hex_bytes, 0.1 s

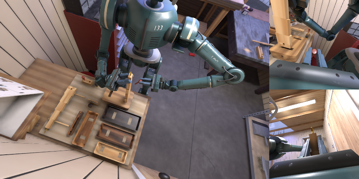R 37 494 292, 72 -66 -24, -32 -1 -95, 23. L 131 699 398, -95 21 22, 23 0 97, 16. Base. Camera 828, 11 90 43, 99 -12 0

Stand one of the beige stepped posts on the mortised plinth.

7EB7FA7E78027F0813FF1800800800800800800FFF800800800
